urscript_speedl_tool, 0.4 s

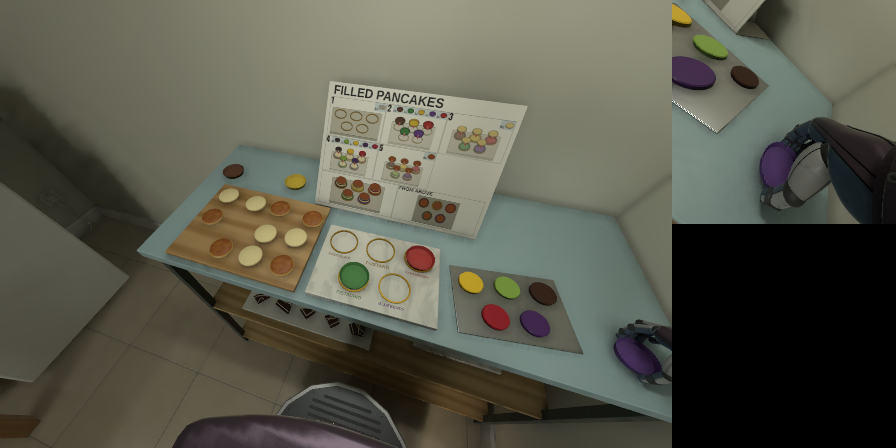R 530 492 98, 0 100 0, 24 0 97, 57, tips 12 6 104, 18 74 105, 3 76 105, -10 74 103, -23 73 92. Base. Camera 504, 0 77 63, 100 0 0

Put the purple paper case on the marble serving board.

speedl(in_tool([0.000, 0.000, -0.026, 0.00, 0.00, 0.00]), a=5)
rq_move(122)
set_thumb([0.000, 0.000, 0.000])
set_index([0.000, 0.000, 0.000])
set_middle([0.000, -0.004, 0.000])
set_ring([0.000, -0.004, 0.000])
set_little([0.001, -0.005, 0.000])
set_base([0.000, 0.000, 0.000])
